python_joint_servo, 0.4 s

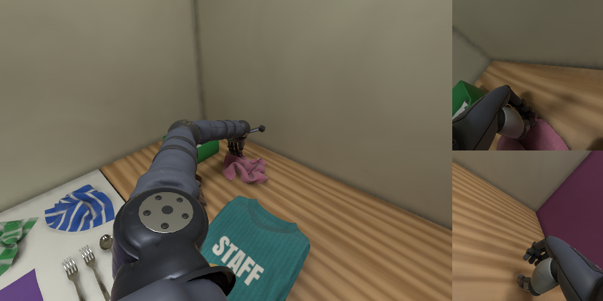R joints 64 93 -84 144 29 -57 75, 411 -318 117, 17 -2 -98, 98 -5 17, 30, tips 15 24 124, 21 69 125, 4 70 125, -12 70 122, -27 72 109. L joints 71 72 -91 54 63 -54 75, 502 733 24, 4 -7 -100, -23 -97 6, 0, tips 15 -35 124, 22 -50 126, 6 -50 126, -12 -47 122, -28 -49 109. Torso joints 661. Base. Head 63 35. Camera 91 80 589, 37 73 -58, 89 -45 0
right.servo_j([1.124, 1.615, -1.459, 2.510, 0.501, -1.001, 1.301])
right.gripper.move(0.030)
right.move_thumb(0.015, 0.024, 0.124)
right.move_index(0.021, 0.069, 0.125)
right.move_middle(0.004, 0.070, 0.125)
right.move_ring(-0.012, 0.070, 0.122)
right.move_little(-0.027, 0.072, 0.109)
left.servo_j([1.241, 1.261, -1.588, 0.949, 1.102, -0.951, 1.301])
left.gripper.move(0.000)
left.move_thumb(0.015, -0.035, 0.124)
left.move_index(0.022, -0.050, 0.126)
left.move_middle(0.006, -0.050, 0.126)
left.move_ring(-0.012, -0.047, 0.122)
left.move_little(-0.028, -0.049, 0.109)
torso.move(0.661)
base.move(0.000, 0.000, 0.000)
head.move(1.100, 0.619)

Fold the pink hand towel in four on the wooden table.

right.servo_j([1.123, 1.616, -1.459, 2.512, 0.499, -1.001, 1.302])
right.move_index(0.021, 0.070, 0.125)
left.servo_j([1.267, 1.412, -1.544, 1.175, 1.046, -0.925, 1.403])
left.move_thumb(0.020, -0.075, 0.103)
left.move_index(0.018, -0.025, 0.113)
left.move_middle(0.005, -0.038, 0.119)
